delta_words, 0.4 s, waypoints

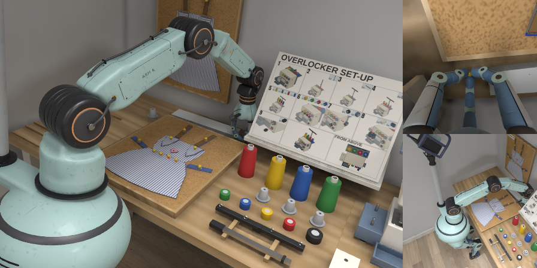R 224 668 1184, 6 100 -2, -36 4 93, 6, tips 0 -11 146, 10 5 146, -9 5 146. Base. Camera 668, 5 49 87, 100 -9 0

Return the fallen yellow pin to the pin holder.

R left 24 up 24 near 5 ccw 3 tipleft 1 close 6t500503499i496497498m505498498 B500500500
